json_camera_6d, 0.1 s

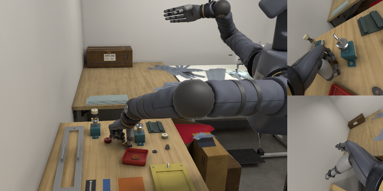R 117 -367 1299, -97 22 -14, -20 -29 94, 96, tips 15 -12 123, 21 106 124, 4 106 125, -13 107 122, -28 104 102. L -73 187 1110, -3 93 37, 52 33 -79, 6, tips 18 -31 106, 18 -60 108, 6 -44 69, -10 -40 61, -21 -40 56. Base. Camera 545, 1 -94 -33
{"right": {"position": [0.117, -0.367, 1.299], "rotation": [-0.167, -0.933, -0.320, -0.200, -0.285, 0.937], "gripper": 0.096, "thumb": [0.015, -0.012, 0.123], "index": [0.021, 0.106, 0.124], "middle": [0.004, 0.106, 0.125], "ring": [-0.013, 0.107, 0.122], "little": [-0.028, 0.104, 0.102]}, "left": {"position": [-0.073, 0.187, 1.110], "rotation": [0.855, -0.163, 0.492, 0.517, 0.331, -0.789], "gripper": 0.006, "thumb": [0.018, -0.031, 0.106], "index": [0.018, -0.060, 0.108], "middle": [0.006, -0.044, 0.069], "ring": [-0.010, -0.040, 0.061], "little": [-0.021, -0.040, 0.056]}, "base": [0.000, 0.000, 0.000]}

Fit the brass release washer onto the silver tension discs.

{"right": {"position": [0.117, -0.367, 1.299], "rotation": [-0.167, -0.933, -0.320, -0.200, -0.286, 0.937], "gripper": 0.096, "thumb": [0.015, -0.012, 0.123], "index": [0.021, 0.106, 0.124], "middle": [0.004, 0.106, 0.125], "ring": [-0.013, 0.107, 0.122], "little": [-0.028, 0.104, 0.102]}, "left": {"position": [-0.073, 0.186, 1.110], "rotation": [0.855, -0.162, 0.492, 0.517, 0.331, -0.789], "gripper": 0.003, "thumb": [0.017, -0.033, 0.105], "index": [0.019, -0.057, 0.107], "middle": [0.006, -0.044, 0.068], "ring": [-0.010, -0.041, 0.061], "little": [-0.021, -0.040, 0.054]}, "base": [0.000, 0.000, 0.000]}
